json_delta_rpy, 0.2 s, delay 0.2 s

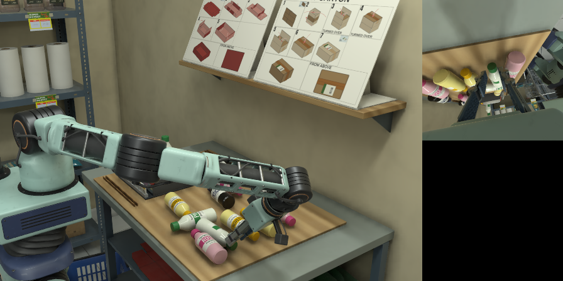R 426 -286 63, -8 64 -76, -99 -12 0, 32. Base. Camera -231 -1136 726, 53 78 -34, 83 -56 -1

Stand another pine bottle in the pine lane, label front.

{"arm": {"position": {"x": 0.4, "y": 1.6, "z": -2.2}}}
